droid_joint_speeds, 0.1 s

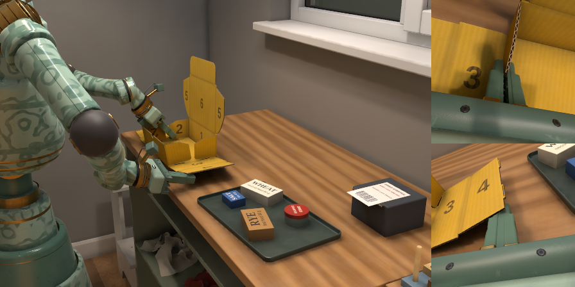R joints 36 55 -96 110 -29 -82 149, 422 -269 27, 96 -1 -29, -3 -100 -8, 0. L joints 36 25 -65 101 28 -86 93, 497 90 27, 64 -5 -76, -1 -100 6, 3. Torso joints 381. Base. Camera -20 -1463 605, 37 86 -35, 91 -41 -3

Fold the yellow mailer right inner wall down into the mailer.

[0.16, 0.09, 0.25, 0.64, 0.56, 0.31, -0.13, 1.00, -0.01, 0.01, -0.01, -0.03, -0.03, 0.05, -0.01, 1.00, -0.001, 0.000, 0.000, 0.00]
